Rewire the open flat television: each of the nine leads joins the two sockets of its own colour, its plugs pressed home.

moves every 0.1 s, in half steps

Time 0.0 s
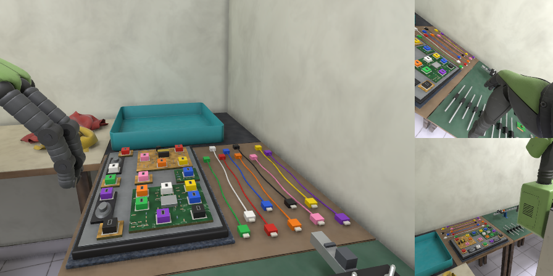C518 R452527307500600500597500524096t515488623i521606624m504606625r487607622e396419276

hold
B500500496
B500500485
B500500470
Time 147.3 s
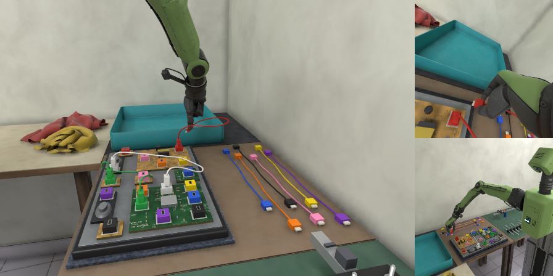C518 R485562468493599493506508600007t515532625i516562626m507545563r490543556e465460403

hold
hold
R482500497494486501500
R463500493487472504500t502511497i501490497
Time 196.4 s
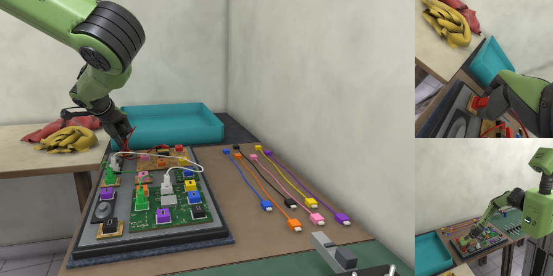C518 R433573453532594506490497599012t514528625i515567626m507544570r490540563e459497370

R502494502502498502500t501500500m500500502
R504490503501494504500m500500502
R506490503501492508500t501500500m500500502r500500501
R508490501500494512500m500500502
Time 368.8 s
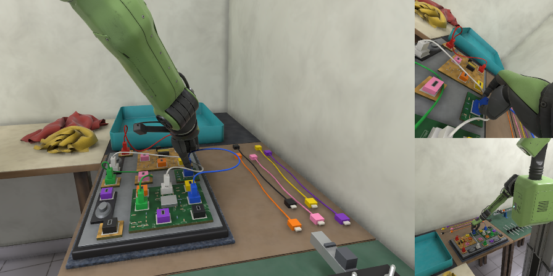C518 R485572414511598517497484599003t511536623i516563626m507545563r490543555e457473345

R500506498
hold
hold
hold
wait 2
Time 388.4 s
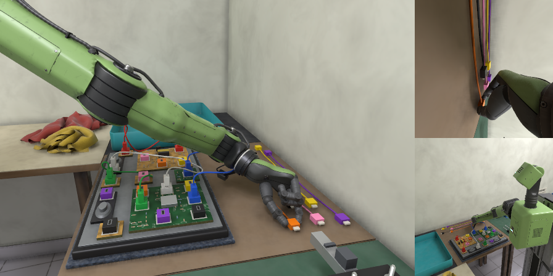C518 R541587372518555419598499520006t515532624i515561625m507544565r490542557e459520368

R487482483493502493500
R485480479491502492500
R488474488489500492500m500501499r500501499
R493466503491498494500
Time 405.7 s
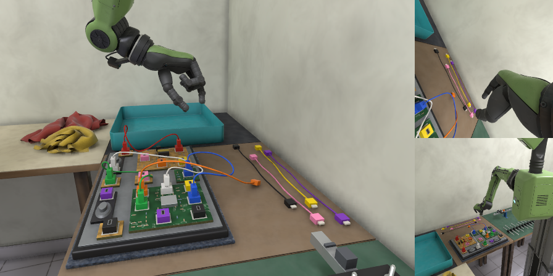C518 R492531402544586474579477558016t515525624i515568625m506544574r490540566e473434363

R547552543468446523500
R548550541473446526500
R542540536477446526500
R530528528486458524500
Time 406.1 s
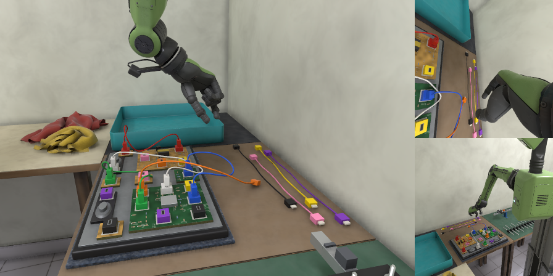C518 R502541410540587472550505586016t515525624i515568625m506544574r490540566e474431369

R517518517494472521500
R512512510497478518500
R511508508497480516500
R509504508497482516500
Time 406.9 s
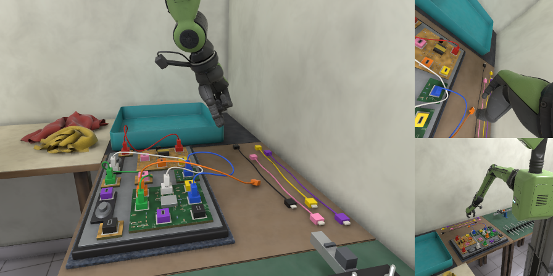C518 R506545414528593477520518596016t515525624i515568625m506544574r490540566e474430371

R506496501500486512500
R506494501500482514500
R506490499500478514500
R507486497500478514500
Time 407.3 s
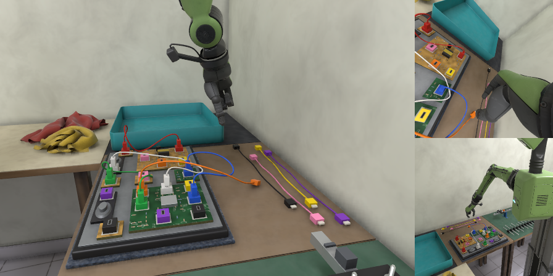C518 R508543415521596480504520598016t515525624i515568625m506544574r490540566e474431371

R505482497499478516500
R505478497499476516500
R503476494500476514500
R503472492502476514500
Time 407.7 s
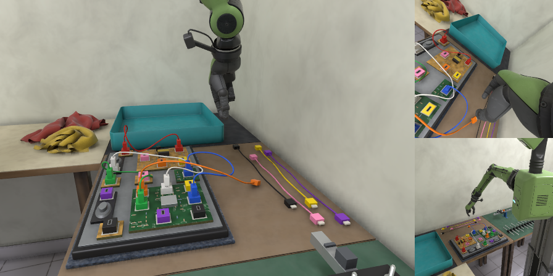C518 R508539414513598482484520597016t515525624i515568625m506544574r490540566e474430372

R504466490501474516500
R507448485505462517500
R510426479511448520500
R507410473517442521500
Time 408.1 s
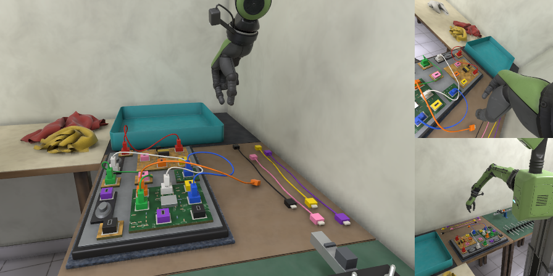C518 R510530412506599488460514591016t515525624i515568625m506544574r490540566e474430373

R505404470519442518500
R515426482527446499500
R529452499536452480500
R537466507542458469500
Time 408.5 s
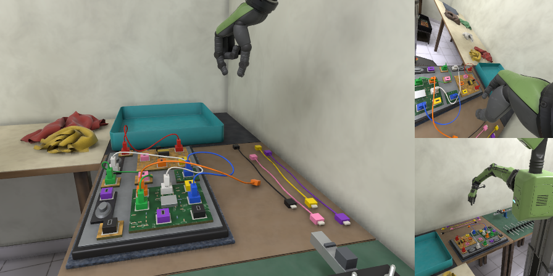C518 R514512408506599511424497564016t515525624i515568625m506544574r490540566e474429371

R543470510545464465500
R547470508547472462500
R547470508548478460500
R539476507540484466500
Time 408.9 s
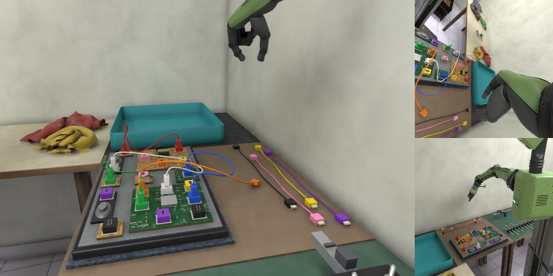C518 R525505412526584547411502545016t515525624i515568625m506544574r490540566e474432365

R527482507531492475500
R515490505517496485500
hold
hold
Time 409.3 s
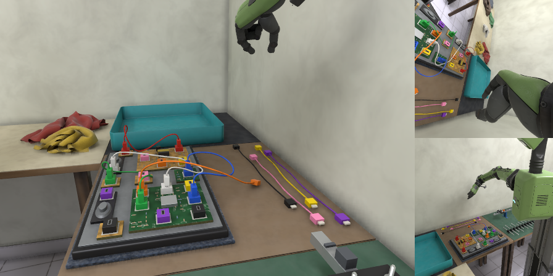C518 R529502413533573560409507542016t515525624i515568625m506544574r490540566e473435362

hold
R498502500
R498508500e500510498
R500518500e500520498
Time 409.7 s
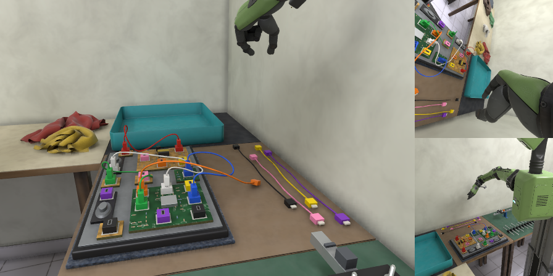C518 R529504413533573560409507542016t515525624i515568625m506544574r490540566e473436362

R500526500e500528500
R500532500e500536500
R500540502e500540498
R500550500e498546498
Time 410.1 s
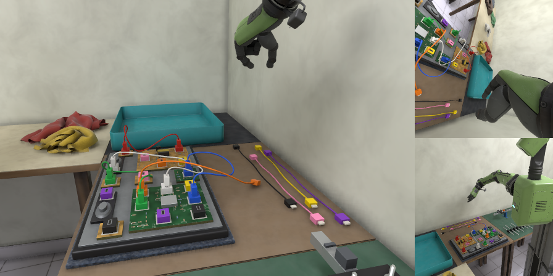C518 R529512413533573560410507542016t515525624i515568625m506544574r490540566e473443362

R500552500e499548496
R500552500502500500500e499548496
R502546500e500546498
R502546500e500544500
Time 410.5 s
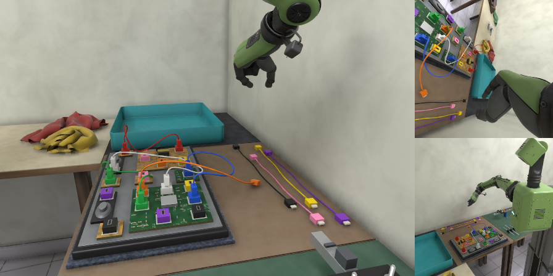C518 R529523413534573560410507543016t515525624i515568625m506544574r490540566e473454361

R502544500e500544500
R500544500e500544500
R500544500e500544500
R502546502500500502500e500544500
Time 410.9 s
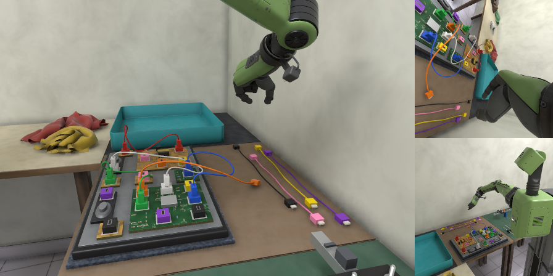C518 R529531413534573560410507543016t515525624i515568625m506544574r490540566e473463362

R502546502e500544500
R500548500e500544500
R500548500e500544500
R500546500e500544500
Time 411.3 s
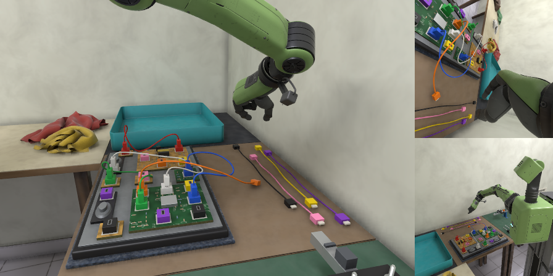C518 R529543413534573560410507543016t515525624i515568625m506544574r490540566e473473362

R502544500e500544500
R502542500e500544500
R502544500e500544500
R500546500e500544500
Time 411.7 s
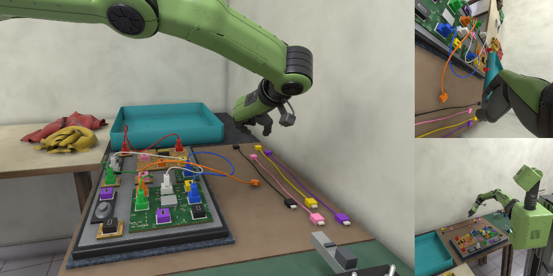C518 R529553413534573560410507543016t515525624i515568625m506544574r490540566e473483362

R500548500e500544500
R500548500e500544500
R502546500e500544500
R502544500e500544500
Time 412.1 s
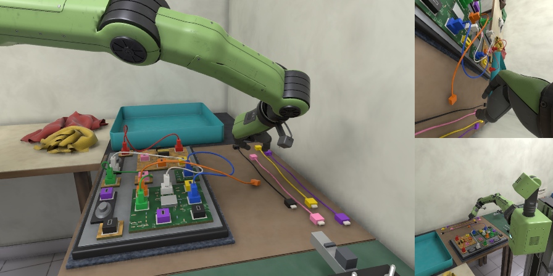C518 R529562413534573560410507543016t515525624i515568625m506544574r490540566e473493362

R502540500e500542502
R500534500e501540504
R500524502e502530502
R500514502e500516502
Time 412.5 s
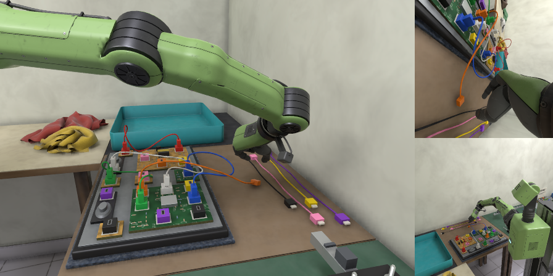C518 R529569413533573560410506543016t515525624i515568625m506544574r490540566e473502362

hold
hold
hold
hold
R498510500502504500500
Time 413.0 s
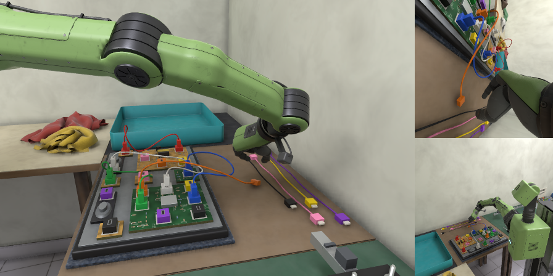C518 R529570413533573560410506543016t515525624i515568625m506544574r490540566e473503362

R496518499506506501500
R498522500508508501500
R498522500506510501500
R500516500504506501500
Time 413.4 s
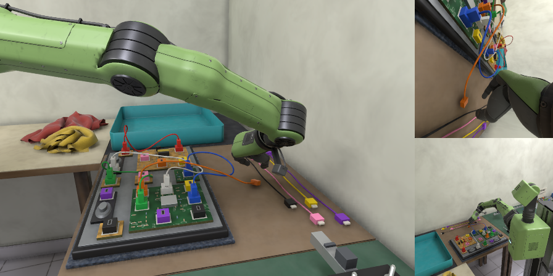C518 R529574413536571561412503548016t515525624i515568625m506544574r490540566e472506359

R498508500502504500500
R500504498
hold
hold
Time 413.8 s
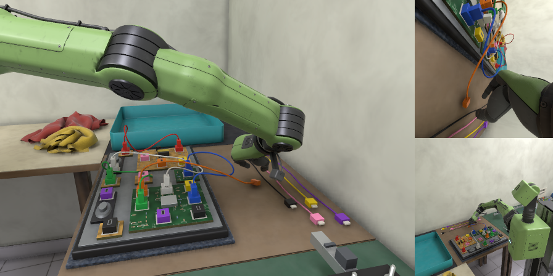C518 R529575413537570561413503550016t515525624i515568625m506544574r490540566e472507359

hold
hold
R498510500504504499500
R498522500506506499500
R498530500507510497500
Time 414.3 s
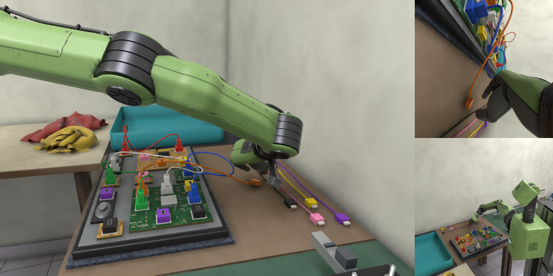C518 R529578413539568562415502552016t515525624i515568625m506544574r490540566e471509357

R500534500507510497500
R498534502505510497500
R498530502503508496500
R500522500503506496500
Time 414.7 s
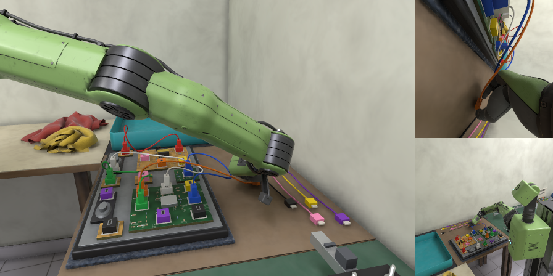C518 R529584413545565561418502558016t515525624i515568625m506544574r490540566e470513354

R500516500501504496500
R500508500500502498500
hold
hold
Rt500504500i500497500
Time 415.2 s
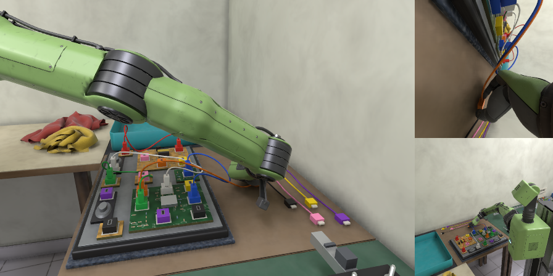C518 R529586413547564561420503559016t515525624i515568625m506544574r490540566e469515354

Rt500511500i501489500
Rt500505499i500496499
Rt500502500i500498500
Rt500505499i500494499
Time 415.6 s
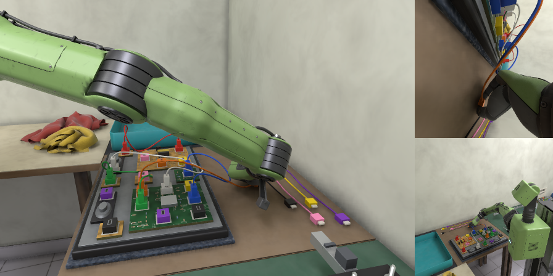C518 R529586413547564561420503559009t515530624i516564625m506544574r490540566e469515354

Rt501513497i502487497m500500497r500500498
Rt502519494i503481493r500500497
Rt502520494i503480493m500500497
Rm500500497r500500497
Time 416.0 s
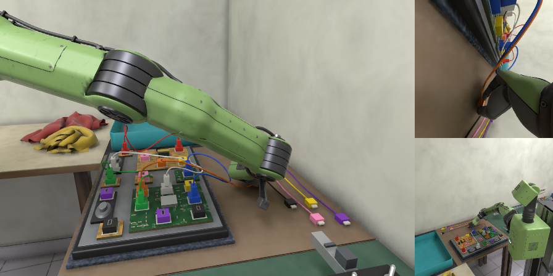C518 R529586413547564561420503559006t515532624i515561625m506544571r490540563e469515354

Rm500500497r500500497
Rt502520493m500500497
Rm500500497r500501497
hold
R500496500498498500500m500500497r500501497
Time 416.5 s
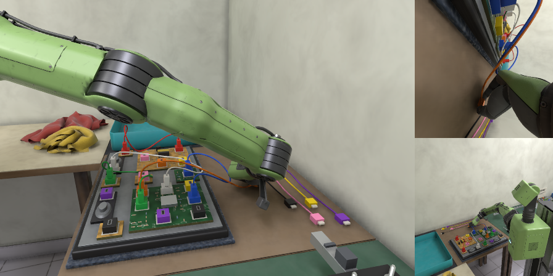C518 R529586413547564561420503559006t515532624i515561626m506544567r490541559e469515354

R501478494490488498500
R502456490482476497500m500500497r500501498
R497426493475466502500
R488404500476460510500
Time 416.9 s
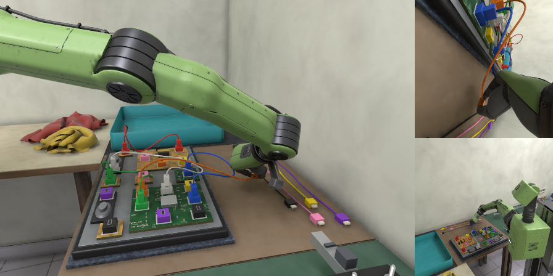C518 R529577411538571559411510545006t515532624i515561626m506544564r490542556e472506359

R474392508490470525500
R459394513501486541500
R443408526501496553500
R428428542496498558500
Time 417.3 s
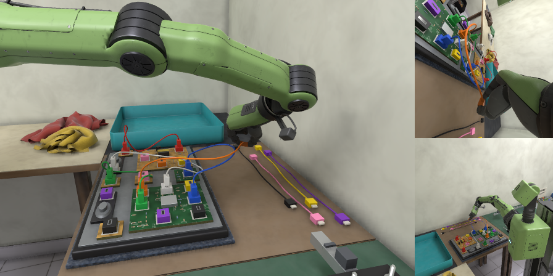C518 R520556414510579560406487532006t515532624i515561626m506544564r490542556e474498366

R415450558489502561500
R409468567485506562500
R408478571477508559500
R408482573468508553500
